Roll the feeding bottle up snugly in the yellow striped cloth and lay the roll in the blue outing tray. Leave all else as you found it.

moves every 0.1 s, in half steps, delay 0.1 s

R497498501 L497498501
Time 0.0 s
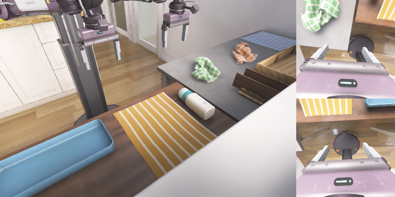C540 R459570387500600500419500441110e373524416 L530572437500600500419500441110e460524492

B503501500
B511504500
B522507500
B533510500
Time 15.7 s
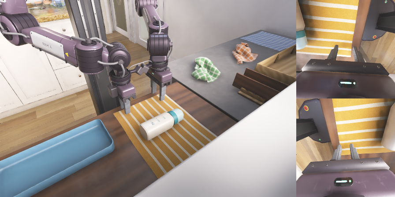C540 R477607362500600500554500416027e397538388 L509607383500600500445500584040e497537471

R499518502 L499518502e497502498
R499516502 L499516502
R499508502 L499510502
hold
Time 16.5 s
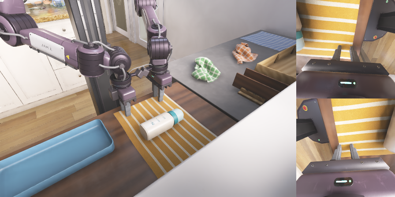C540 R478610362500600500554500416027e397537384 L509610383500600500445500584027e496537470

hold
R497512501500500500490
R497512501500500500491 L501512503500500500491
R497512501500500500491 L501512503500500500491
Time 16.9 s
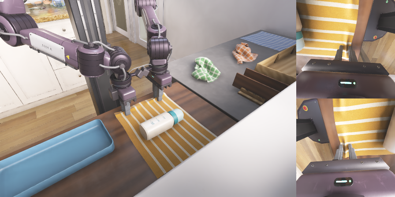C540 R478610363500600500555500416017e397537384 L509610382500600500445500584017e496537470

R497512501500500500491 L501512503500500500491
R497512501500500500495
hold
L501512503500500500495
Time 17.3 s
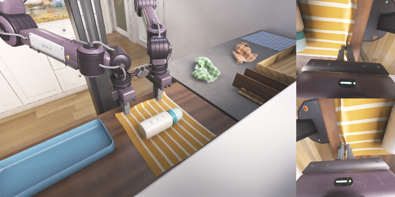C540 R478610363500600500555500416007e397537384 L509610382500600500445500584008e496537470

hold
hold
hold
hold
R502494494 L507494497
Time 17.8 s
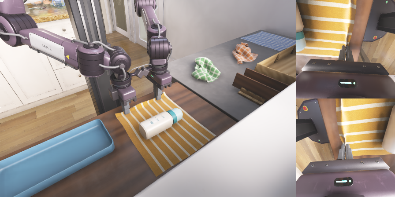C540 R478610363500600500555500416003e397537384 L509610383500600500445500584002e496537470

R507472486 L511474488
R516450477 L516452477
R517442473 L518440471
R522442464 L524440465
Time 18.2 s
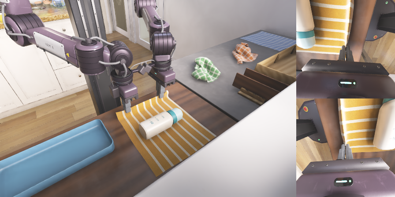C540 R480603358500600501555500416003e401538388 L512603379500600500445500584002e496538468

R528446456 L530446457
R535456446 L535456446
R538466441 L539466440
R541476438 L541476438
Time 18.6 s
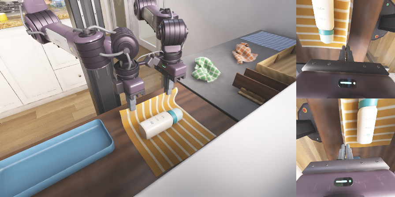C540 R487592348500600500555500416003e414538392 L519592368499600500445500584002e496538458

R541488438 L539486437
R535500442 L537500443
R531512448 L533512450
R526522459 L526522459
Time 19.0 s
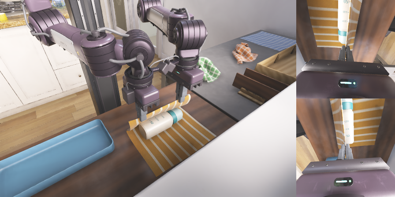C540 R496591334500600501555501416003e425536382 L527591354499600500445499584002e501537443

R522526469 L522528469
R516532477 L516534477
R510534485 L510534485
R503522492 L505522493
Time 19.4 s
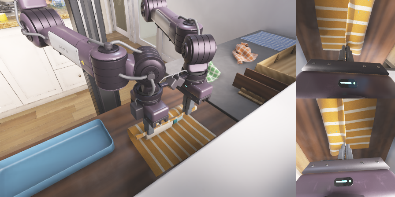C540 R500598327500600500555501416003e427532371 L532598347499600500445499584002e505534434

hold
R498500503
L499498504
hold
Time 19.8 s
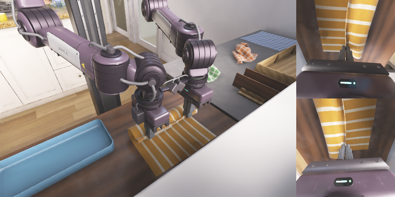C540 R501599326500600500555500416003e427532368 L532599347500600500445500584002e506534433

hold
R499500502500500500513 L499500502501500498514
hold
hold
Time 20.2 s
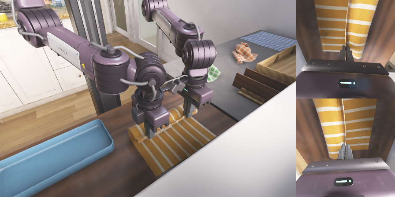C540 R501599326500600500554500416003e427532368 L532600347500600500445500584002e506534433

hold
hold
hold
L499498502
